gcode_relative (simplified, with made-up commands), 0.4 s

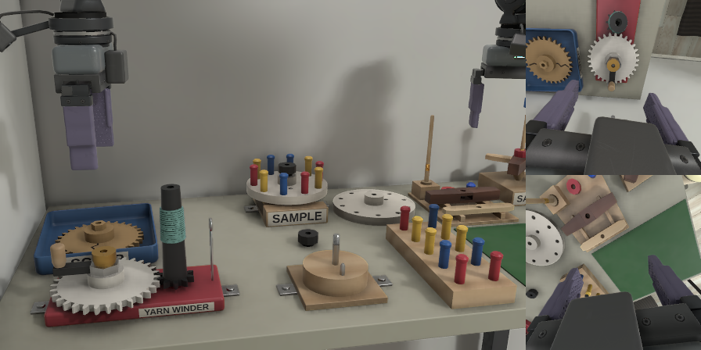R 391 28 184, 0 0 -100, 0 -100 0, 94. L 14 583 211, 0 0 -100, -97 -26 0, 94. Base. Camera -595 263 388, 94 17 -31, 18 -98 0

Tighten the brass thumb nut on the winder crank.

M2
